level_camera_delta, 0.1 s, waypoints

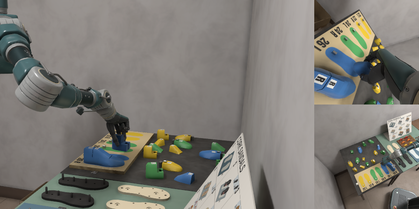R -139 423 1217, 28 96 -7, 25 0 97, 35, tips 15 21 124, 24 71 125, 7 71 126, -10 41 57, -21 41 51. Base. Camera 511, 1 21 98, 100 -4 0

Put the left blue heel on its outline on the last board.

R436502520499502500486t502526493i499487497m499486496r500500500l500500500 B500499500
